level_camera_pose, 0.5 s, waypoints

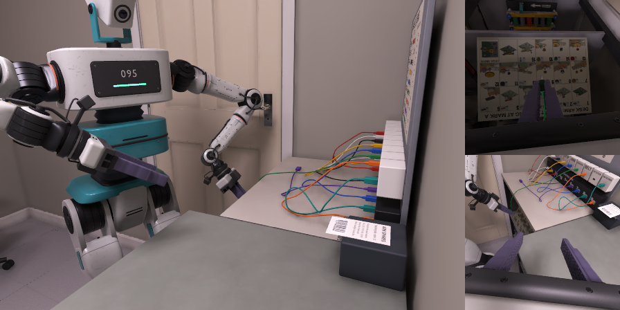R -189 227 660, 73 54 43, 51 0 -86, 80. L 58 520 1070, 62 76 -20, 30 1 95, 10. Base. Camera 1193, -1 27 96, 100 4 0
R453557415573554543551500414080 L515630518562576480530501595010 B500500500

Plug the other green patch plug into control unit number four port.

L522596540523597489492513599000
